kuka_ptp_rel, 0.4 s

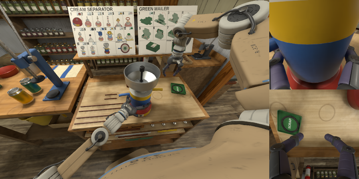R joints 117 38 -139 60 -72 33 40, 463 -478 204, 0 0 -100, 37 93 0, 50, tips 0 -33 146, 0 33 147. L joints 27 -5 -66 75 0 -11 112, 407 -210 133, 49 -86 -16, -87 -50 1, 126, tips 0 73 146, 0 -72 146. Torso joints 536. Base. Head -24 47. Camera 93 -36 605, 62 -28 -73, -41 -91 0

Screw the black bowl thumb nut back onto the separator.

R: GRIP(50.1)
L: PTP_REL {A1 -0.35, A2 -0.40, A3 -0.12, A4 -1.94, A5 0.29, A6 1.72, A7 -0.45}
L: GRIP(113.5)
